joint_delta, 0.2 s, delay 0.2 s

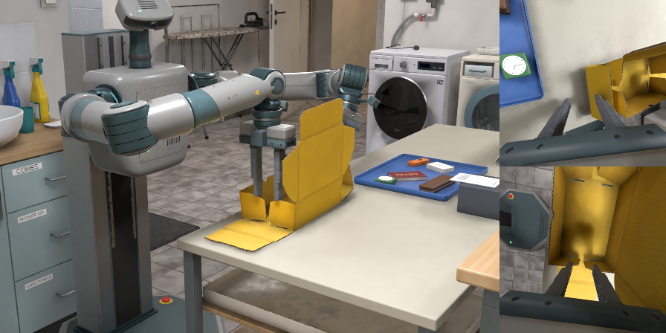R joints 97 31 -82 104 97 -99 -16, 579 -117 84, 2 0 -100, 100 0 2, 48. L joints 88 53 -76 108 -75 84 -124, 571 217 65, 0 -37 -93, 0 -93 37, 61. Torso joints 518. Base. Camera 1412 -1330 570, -57 78 -28, 81 59 0

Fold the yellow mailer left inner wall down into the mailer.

R501498503492513493496510 L500500500501500500501501 B500500500
